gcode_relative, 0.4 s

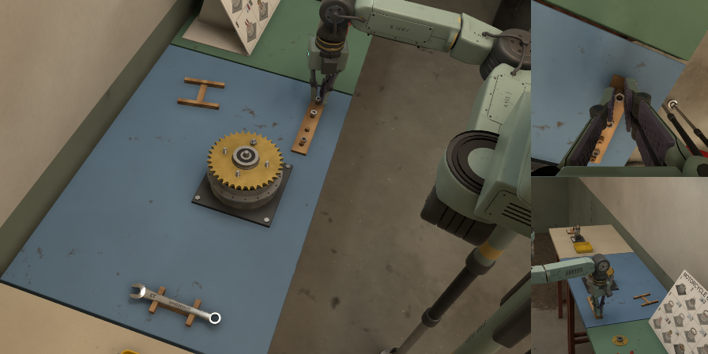R 592 -303 37, 0 -1 -100, -87 -49 0, 12. Base. Camera 337 621 903, 23 -57 -79, -89 -46 8

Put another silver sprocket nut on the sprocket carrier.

G91 G1 X2.2 Y29.6 Z33.8 A0.1 B0.2 C17.4 S6.1
